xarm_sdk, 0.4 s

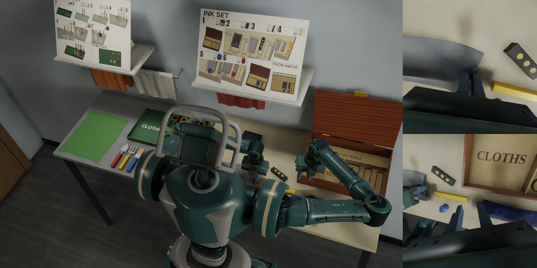R 383 -246 111, 0 21 -98, 34 -92 -20, 31. L 378 -32 16, 0 6 -100, 0 -100 -6, 7. Base. Camera -568 -419 1512, 56 36 -75, 39 -91 -15
right.set_servo_cartesian([383.2, -245.7, 111.3, -168.6, -4.3, 19.4])
right.set_gripper_position(240)
left.set_servo_cartesian([378.1, -31.5, 15.7, -176.7, -0.3, 0.1])
left.set_gripper_position(55)
base.move(0.0, 0.0, 0.0)

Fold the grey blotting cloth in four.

right.set_servo_cartesian([383.5, -245.7, 111.3, -168.6, -4.2, 19.4])
left.set_servo_cartesian([377.9, -27.2, 19.7, -177.7, -0.3, 0.1])
left.set_gripper_position(53)
base.move(0.1, 0.0, 0.0)
